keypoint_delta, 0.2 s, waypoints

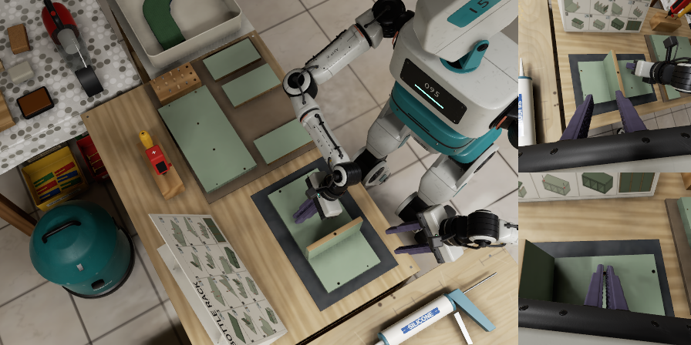R 43 1579 522, -47 87 -17, -32 0 95, 6. L 282 1383 393, -56 82 13, -40 -40 82, 44. Base. Camera 1628, -4 92 39, 100 5 0

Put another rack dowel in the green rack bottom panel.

R497516499499500505503500493 L499500500500501499500501500 B500500500
